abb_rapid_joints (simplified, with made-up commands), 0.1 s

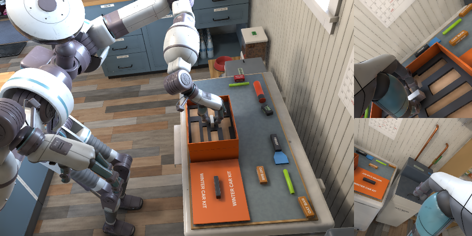R joints 16 76 63 129 91 -106 27, 426 -503 418, 0 -1 -100, 100 0 0, 119, tips 21 -14 152, 30 130 154, 6 130 155. L joints 134 28 -115 120 58 -84 105, 665 24 122, -1 13 -99, -98 -19 -2, 15, tips 22 -39 153, 34 -74 155, 10 -74 154. Torso joints 438. Base. Camera 801 -865 1018, -22 69 -69, 97 19 -13
T_ROB_R: MoveAbsJ [16.0,75.8,62.7,128.7,90.7,-106.5,26.7], v10, fine, tool0;
T_ROB_R: g_MoveTo 119.0;
T_ROB_R: Set_thumb [21.3,-13.6,151.9];
T_ROB_R: Set_index [29.9,129.6,153.6];
T_ROB_R: Set_middle [5.7,130.3,154.5];
T_ROB_L: MoveAbsJ [133.9,27.6,-114.7,119.6,58.5,-83.7,105.5], v10, fine, tool0;
T_ROB_L: g_MoveTo 14.9;
T_ROB_L: Set_thumb [22.0,-39.0,153.0];
T_ROB_L: Set_index [34.4,-74.4,154.6];
T_ROB_L: Set_middle [9.6,-74.3,154.2];
Set_torso [438.5];
Set_base [0.0,0.0,0.0];

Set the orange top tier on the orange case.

T_ROB_R: Set_thumb [21.2,-13.5,151.9];
T_ROB_R: Set_index [30.0,129.5,153.6];
T_ROB_L: g_MoveTo 26.1;
T_ROB_L: Set_thumb [22.1,-34.1,153.0];
T_ROB_L: Set_index [34.4,-81.1,154.7];
T_ROB_L: Set_middle [9.6,-80.9,154.3];
